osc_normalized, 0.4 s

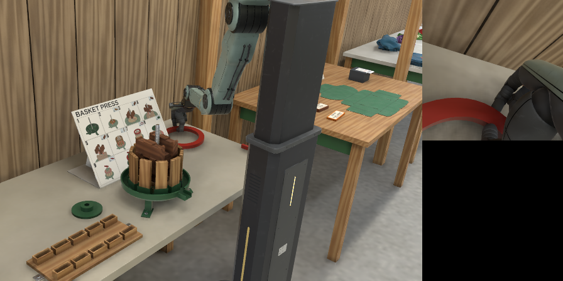R 660 -297 14, 0 0 -100, 91 -41 1, 10, tips 23 34 130, 24 72 131, 8 54 76, -14 51 67. Base. Camera -855 1197 930, 60 -69 -41, -73 -68 8

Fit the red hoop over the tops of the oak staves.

[-0.038, -0.008, 0.323, -0.003, 0.017, 0.054, 1.00, 0.000, 0.000, 0.000, 0.000, 0.000, 0.000, 0.000, 0.000, 0.000, 0.000, 0.000, 0.000, 0.000, 0.000, 0.000]
